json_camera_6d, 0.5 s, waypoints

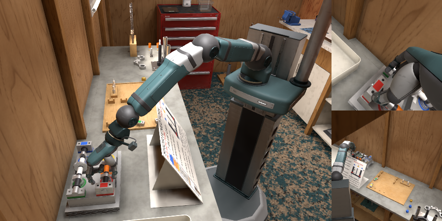R -217 234 846, 5 91 41, -94 18 -29, 37, tips 14 10 125, 15 80 125, 6 43 74. Base. Camera 846, 2 -81 -58
{"arm": {"position": [-0.217, 0.234, 0.846], "rotation": [0.337, 0.375, -0.864, -0.940, 0.179, -0.289], "gripper": 0.037, "thumb": [0.014, 0.010, 0.125], "index": [0.015, 0.080, 0.125], "middle": [0.006, 0.043, 0.074]}, "base": [0.000, 0.000, 0.000]}

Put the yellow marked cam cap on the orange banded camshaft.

{"arm": {"position": [-0.220, 0.222, 0.845], "rotation": [0.346, 0.381, -0.857, -0.937, 0.182, -0.297], "gripper": 0.045, "thumb": [0.016, 0.004, 0.124], "index": [0.015, 0.089, 0.125], "middle": [0.006, 0.043, 0.073]}, "base": [0.000, 0.000, 0.000]}
